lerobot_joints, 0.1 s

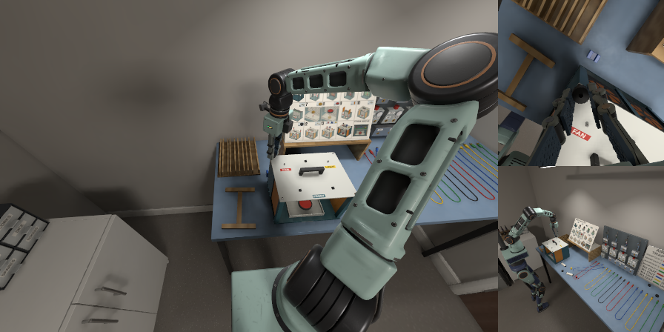R joints 49 45 69 102 -46 66 -12, 514 -11 216, 0 0 -100, 73 -68 0, 23. Torso joints 435. Base. Head -5 49. Camera -2 129 728, 66 -5 -75, -8 -100 0
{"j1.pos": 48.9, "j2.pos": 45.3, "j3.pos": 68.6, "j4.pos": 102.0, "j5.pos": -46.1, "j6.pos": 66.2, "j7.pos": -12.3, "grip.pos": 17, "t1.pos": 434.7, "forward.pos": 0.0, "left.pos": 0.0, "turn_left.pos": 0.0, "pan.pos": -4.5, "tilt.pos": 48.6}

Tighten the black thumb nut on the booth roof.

{"j1.pos": 46.2, "j2.pos": 41.5, "j3.pos": 63.1, "j4.pos": 101.5, "j5.pos": -40.8, "j6.pos": 63.8, "j7.pos": 10.5, "grip.pos": 10, "t1.pos": 433.6, "forward.pos": -0.1, "left.pos": -0.1, "turn_left.pos": 0.0, "pan.pos": -4.4, "tilt.pos": 48.5}
